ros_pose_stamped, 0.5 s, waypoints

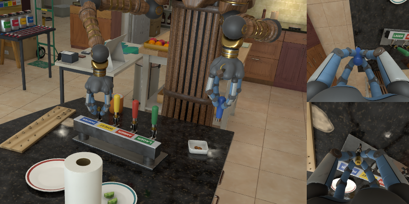R 783 -172 140, 0 0 -100, 33 94 0, 29, tips 0 -24 179, 25 0 179, 1 25 179, -24 0 179. L 864 418 361, 0 0 -100, 71 -71 0, 22, tips 0 21 178, 20 0 179, 0 -21 178, -21 0 178. Base. Camera 2074 653 860, -85 -36 -40, -42 90 8
right_pose: {position: {x: 0.7833, y: -0.1724, z: 0.1395}, orientation: {x: 0.169, y: 0.986, z: 0.000, w: 0.000}}
right_gripper: {position: 0.0291}
right_thumb: {thumb_x: 0.0000, thumb_y: -0.0236, thumb_z: 0.1786}
right_index: {index_x: 0.0250, index_y: 0.0004, index_z: 0.1794}
right_middle: {middle_x: 0.0005, middle_y: 0.0252, middle_z: 0.1793}
right_ring: {ring_x: -0.0239, ring_y: 0.0000, ring_z: 0.1786}
left_pose: {position: {x: 0.8638, y: 0.4180, z: 0.3609}, orientation: {x: 0.924, y: 0.382, z: 0.000, w: 0.000}}
left_gripper: {position: 0.0223}
left_thumb: {thumb_x: 0.0000, thumb_y: 0.0207, thumb_z: 0.1778}
left_index: {index_x: 0.0204, index_y: 0.0003, index_z: 0.1785}
left_middle: {middle_x: -0.0001, middle_y: -0.0211, middle_z: 0.1785}
left_ring: {ring_x: -0.0214, ring_y: 0.0001, ring_z: 0.1782}
base: {forward: 0.0000, left: 0.0000, turn_left: 0.000}

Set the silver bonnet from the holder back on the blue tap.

right_pose: {position: {x: 0.7830, y: -0.1721, z: 0.1398}, orientation: {x: -0.129, y: 0.992, z: -0.001, w: 0.000}}
right_gripper: {position: 0.0346}
right_thumb: {thumb_x: 0.0000, thumb_y: -0.0271, thumb_z: 0.1784}
right_index: {index_x: 0.0274, index_y: -0.0001, index_z: 0.1780}
right_middle: {middle_x: 0.0005, middle_y: 0.0276, middle_z: 0.1782}
right_ring: {ring_x: -0.0270, ring_y: 0.0000, ring_z: 0.1784}
left_pose: {position: {x: 0.8641, y: 0.4183, z: 0.3606}, orientation: {x: 0.924, y: 0.382, z: 0.000, w: 0.000}}
left_gripper: {position: 0.0073}
left_thumb: {thumb_x: -0.0020, thumb_y: 0.0097, thumb_z: 0.1710}
left_index: {index_x: 0.0054, index_y: 0.0005, index_z: 0.1705}
left_middle: {middle_x: -0.0011, middle_y: -0.0042, middle_z: 0.1695}
left_ring: {ring_x: -0.0035, ring_y: 0.0003, ring_z: 0.1683}
base: {forward: 0.0000, left: -0.0001, turn_left: 0.000}
